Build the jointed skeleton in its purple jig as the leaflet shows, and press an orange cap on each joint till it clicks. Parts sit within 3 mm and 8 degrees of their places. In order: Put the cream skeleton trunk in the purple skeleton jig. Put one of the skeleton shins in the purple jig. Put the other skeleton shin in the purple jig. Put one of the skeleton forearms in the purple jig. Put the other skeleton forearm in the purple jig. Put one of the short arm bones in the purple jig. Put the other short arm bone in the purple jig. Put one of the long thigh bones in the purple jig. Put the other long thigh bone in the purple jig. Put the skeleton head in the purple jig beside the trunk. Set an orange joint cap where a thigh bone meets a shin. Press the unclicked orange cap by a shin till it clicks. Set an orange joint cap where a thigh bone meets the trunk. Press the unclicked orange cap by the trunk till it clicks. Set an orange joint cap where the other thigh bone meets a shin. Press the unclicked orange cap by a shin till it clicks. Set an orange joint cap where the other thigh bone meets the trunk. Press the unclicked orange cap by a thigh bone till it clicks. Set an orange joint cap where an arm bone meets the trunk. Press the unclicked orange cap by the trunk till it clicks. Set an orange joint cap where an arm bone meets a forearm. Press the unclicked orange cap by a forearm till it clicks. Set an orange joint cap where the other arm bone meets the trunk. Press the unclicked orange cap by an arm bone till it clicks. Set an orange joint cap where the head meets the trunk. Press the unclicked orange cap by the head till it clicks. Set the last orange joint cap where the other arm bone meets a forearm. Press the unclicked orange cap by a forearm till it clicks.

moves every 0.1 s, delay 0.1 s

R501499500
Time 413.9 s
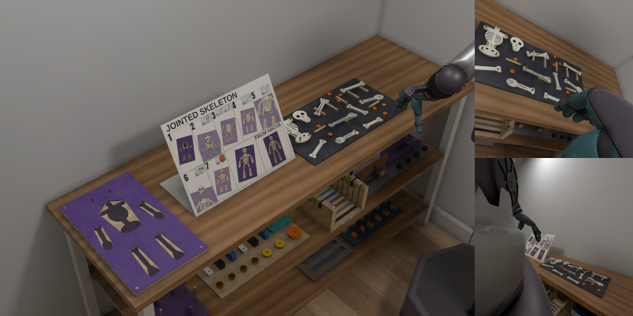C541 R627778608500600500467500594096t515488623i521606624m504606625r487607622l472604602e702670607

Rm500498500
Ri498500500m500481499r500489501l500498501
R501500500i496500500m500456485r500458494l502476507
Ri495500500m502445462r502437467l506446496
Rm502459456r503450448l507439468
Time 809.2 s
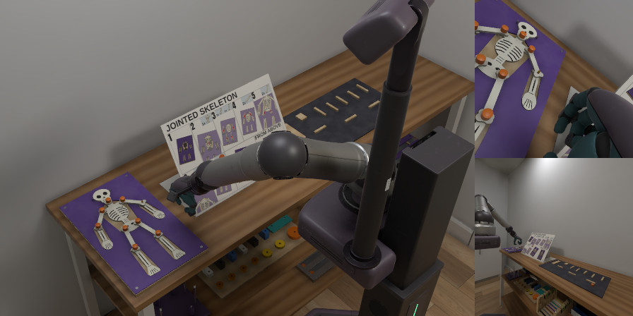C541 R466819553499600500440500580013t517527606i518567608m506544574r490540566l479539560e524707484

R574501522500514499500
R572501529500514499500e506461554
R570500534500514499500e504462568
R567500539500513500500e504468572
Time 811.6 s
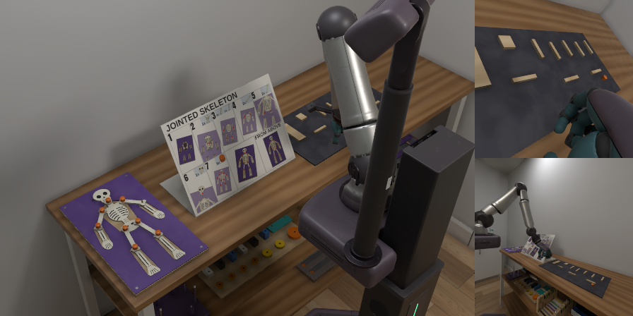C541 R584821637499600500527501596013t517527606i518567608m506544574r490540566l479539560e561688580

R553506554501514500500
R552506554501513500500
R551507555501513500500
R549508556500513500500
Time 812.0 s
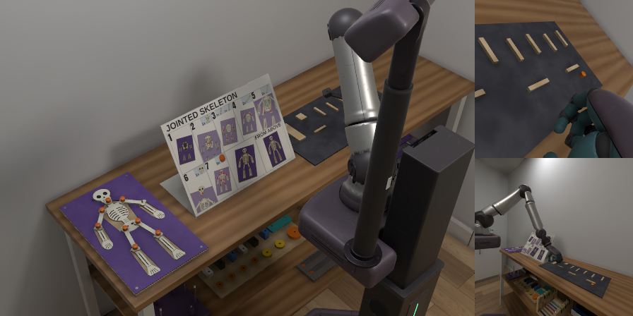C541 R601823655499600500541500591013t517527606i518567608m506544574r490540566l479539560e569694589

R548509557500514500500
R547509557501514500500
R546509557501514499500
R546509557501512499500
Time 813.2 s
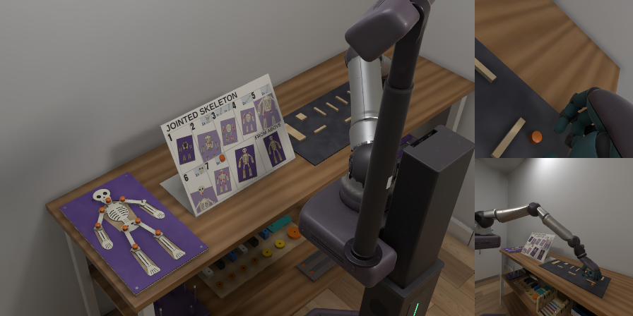C541 R637831700499600500566500576013t517527606i518567608m506544574r490540566l479539560e588730611

hold
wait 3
R499499498
R498499498
hold
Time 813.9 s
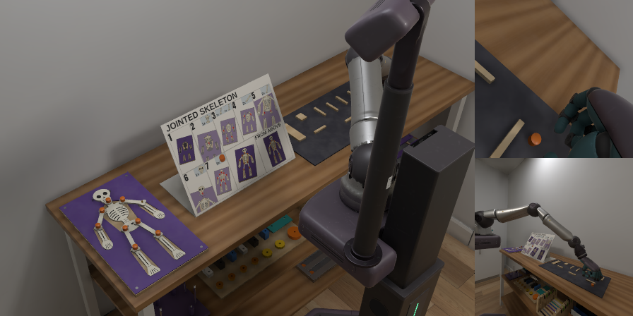C541 R637831700500600500565500576013t517527606i518567608m506544574r490540566l479539560e588730611

hold
hold
R500502502
R501505505
R501511508
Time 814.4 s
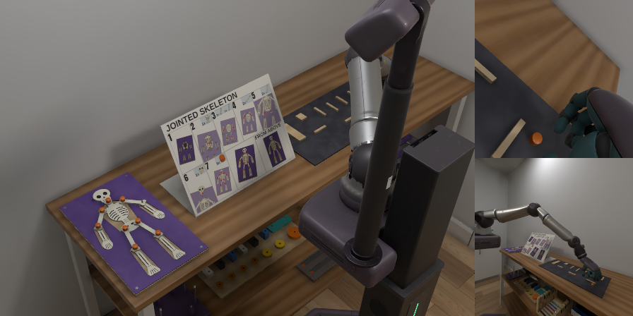C541 R636831700500600500565500576013t517527606i518567608m506544574r490540566l479539560e588730611

R501515509499500499500
R501517507
R500517504
R500513501
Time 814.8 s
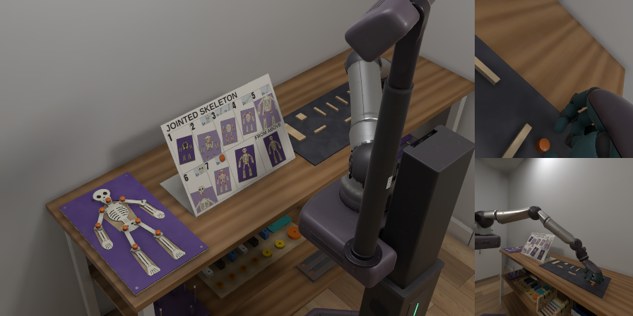C541 R637835703500600500565500576013t517527606i518567608m506544574r490540566l479539560e589737613

R500508500
R500505499
hold
hold
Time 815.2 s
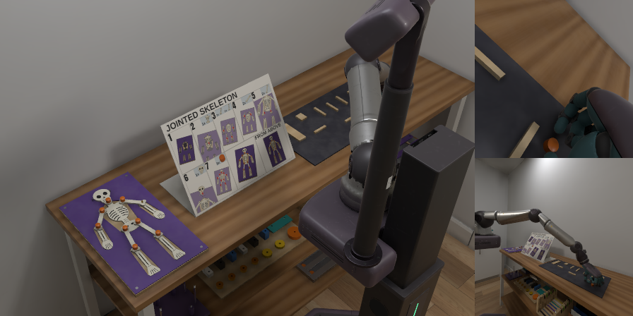C541 R637839704500600499565500576013t517527606i518567608m506544574r490540566l479539560e589740613

hold
Rt500504500i500495500
hold
Rt500504500i500495500
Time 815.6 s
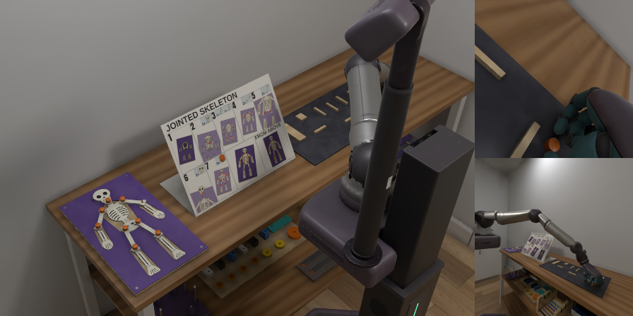C541 R637840704500600499565500576010t517529606i518564608m506544574r490540566l479539560e589741613

Ri501495500
Rt500502500i501495500
Rt500502500i501495500
Rt500499500i500499499
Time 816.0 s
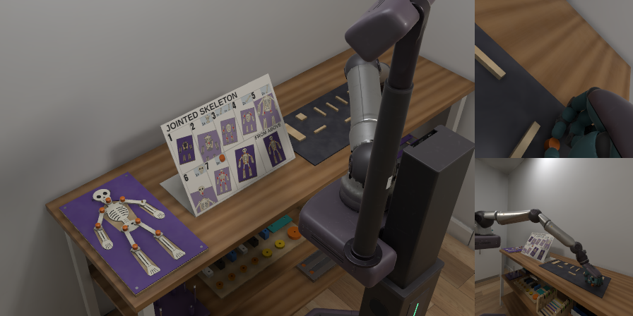C541 R637840704500600499565500576004t517532606i519559608m506544574r490540566l479539560e589741613

R500499498t500501499i500498498m500500499r500500499l500500499
R500498498t500503498i500497497m500500497r500500497l500500497
R500491498t501503498
R500482498t501503499i501496499m500500497r500500497l501500497
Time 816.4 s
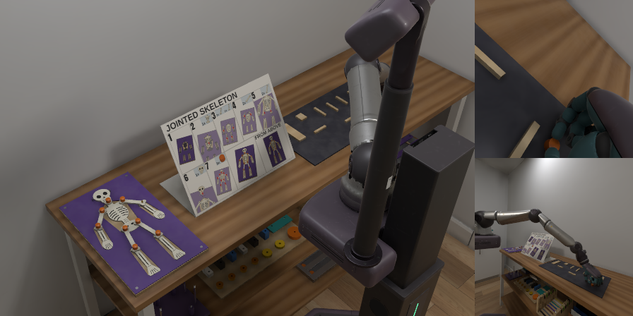C541 R637839704500600499565500576003t517533606i518558607m506544572r490540564l479539558e589741613

R500469497t500503499m500500497r500500497l501501498
R501460492500499500500m500500497l501501498
R503456480500497500500m500500497r500500497l500500498
R504458466500495500500
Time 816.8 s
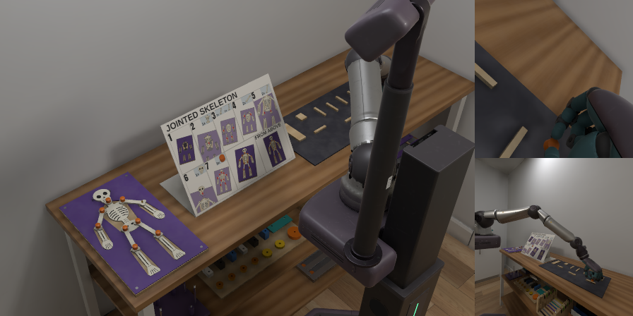C541 R637830703500600500565500576003t518533606i519558608m506544569r490540561l479540555e588734612

R501470451500492501500m500500497r500501498l500501498
R493482441500490501500
R479493436500488501500
R466497436500487500500m500501499r499501499
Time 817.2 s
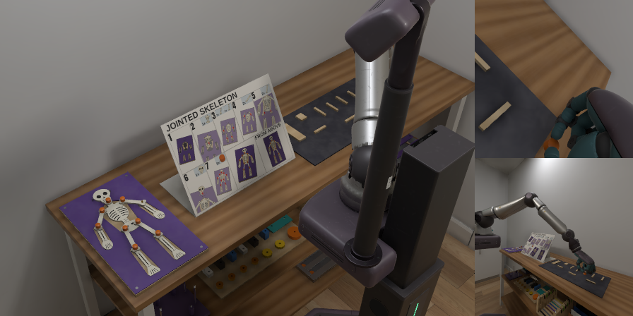C541 R637821688500600500558500581003t518533607i519558608m506544565r490541559l479541553e590715605

R456499438500486500500
R450499440500486500500
R447499443500486500500
R445499444500486500500
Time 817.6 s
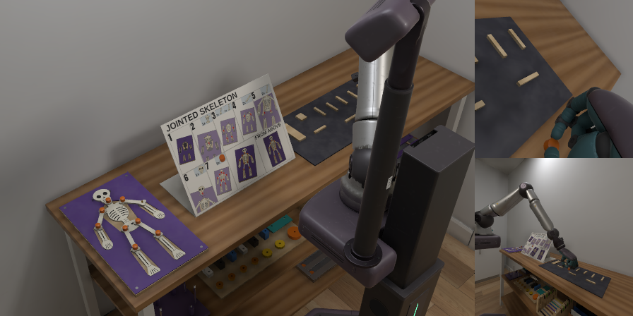C541 R623821668501600501545499589003t518533607i519558608m506545565r490541558l479541553e590700596

R445499446499486500500
R444499447499486501500e481478479
R443500448499486501500
R442500449500486501500
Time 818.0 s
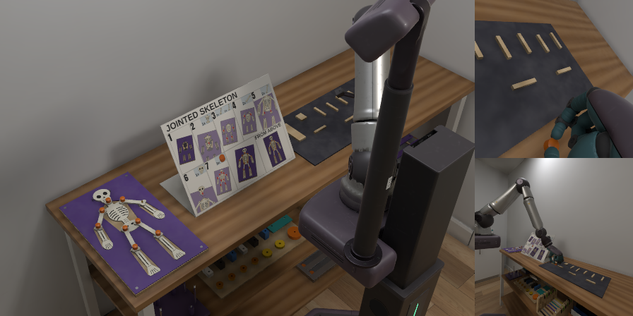C541 R605821651501600500531499595003t518533607i519558608m506545565r490541558l479541553e584692589

R443500449500486500500
R443499449500486500500
R443499449500486500500
R443499449500486501500
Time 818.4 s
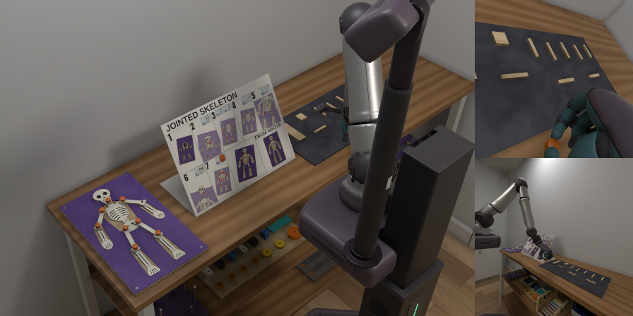C541 R587821635501600501516499599003t518533607i519558608m506545565r490541558l479541553e575687583

R443499449500486501500
R444500449499486501500t500503498r500501499l500500499
R443500450499486500500
R443500450499486500500
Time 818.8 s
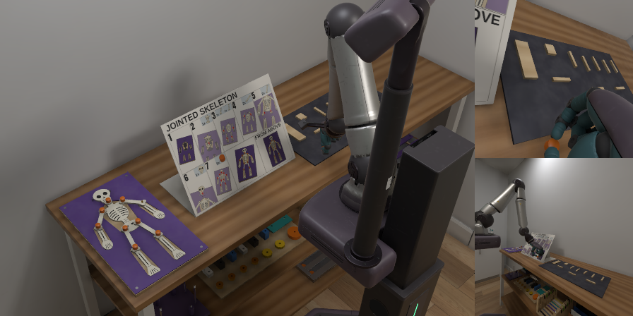C541 R568821619500600501500499600003t518533607i519558608m506545565r490542558l478541552e565684576

R443499450500486500500
R444499449500486500500
R444499449500486500500
R444500449500486500500
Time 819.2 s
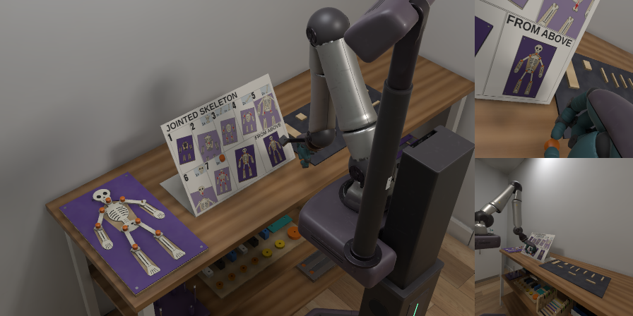C541 R549821603500600501485499599003t518533607i519558608m506545565r490542557l478541552e554683568

R444500450500486501500
R443500450500486501500
R443500450500486501500
R443500449500486500500
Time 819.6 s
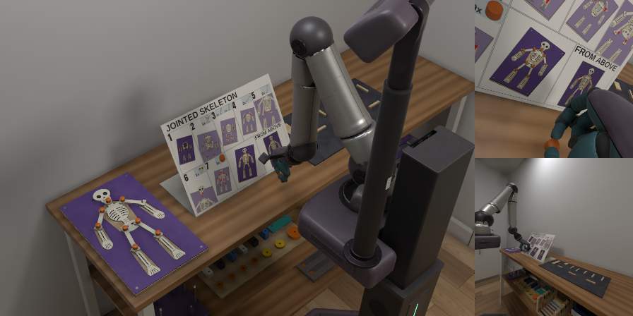C541 R531821587500600501470499595003t518533607i519558608m506545565r490542557l478541552e543682557

R443500449499486500500
R443499450499486500500
R442499452499486501500
R441499453500486501500
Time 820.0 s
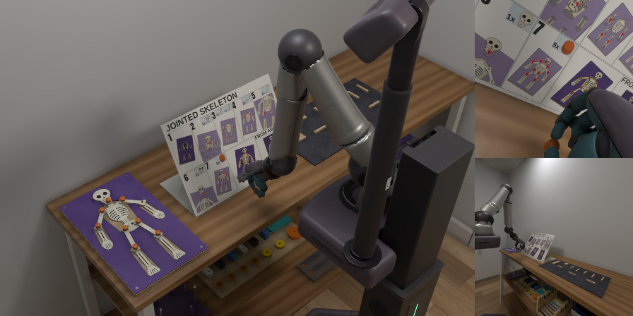C541 R512821571500600501455500589003t518533607i519558608m506545565r490542557l478541552e536682543

R439499457500486501500
R436499461500486500500
R433499467500486500500
R431499473500486500500e485512485
